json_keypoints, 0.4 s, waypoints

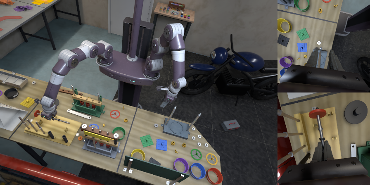R 542 -397 97, 0 -26 -96, -100 -1 0, 9. L 287 320 273, -1 -17 -99, -100 -1 1, 36. Base. Camera 976 208 1132, -64 -6 -77, -25 96 13
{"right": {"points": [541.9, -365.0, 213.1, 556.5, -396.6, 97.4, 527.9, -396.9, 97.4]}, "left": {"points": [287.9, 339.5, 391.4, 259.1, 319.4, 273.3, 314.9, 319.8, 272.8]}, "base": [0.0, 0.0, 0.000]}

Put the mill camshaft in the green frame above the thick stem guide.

{"right": {"points": [444.0, -303.6, 307.5, 454.1, -337.0, 192.2, 434.0, -337.4, 192.3]}, "left": {"points": [287.4, 340.0, 391.4, 258.8, 319.8, 273.3, 314.6, 320.3, 272.9]}, "base": [-0.2, -0.2, 0.000]}
